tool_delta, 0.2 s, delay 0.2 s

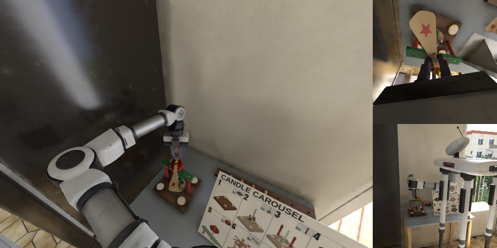R -46 503 427, 0 97 -25, 100 -1 -4, 21. Base. Camera 1484, 0 58 81, 100 0 0

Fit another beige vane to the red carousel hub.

R491522456500501501511 B500500500
